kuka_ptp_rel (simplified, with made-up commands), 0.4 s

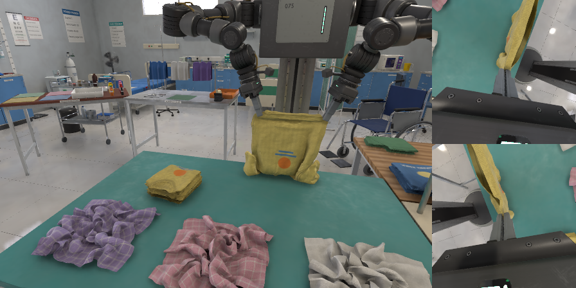R joints 83 36 -104 123 -56 -12 89, 412 -129 1050, 1 35 -94, 99 -13 -4, 3. L joints 77 32 -94 121 -65 -14 92, 411 104 1049, 1 -35 -94, -99 -14 5, 2. Torso joints 930. Base. Camera 1306 -47 1277, -89 -25 -37, -27 96 0

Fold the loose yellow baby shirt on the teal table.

R: PTP_REL {A1 -2.28, A2 -3.32, A3 -1.20, A4 -9.41, A5 0.61, A6 0.25, A7 -2.23}
R: GRIP(0.0)
L: PTP_REL {A1 -2.12, A2 -2.97, A3 -1.29, A4 -9.81, A5 0.71, A6 -0.65, A7 -3.43}
L: GRIP(0.0)
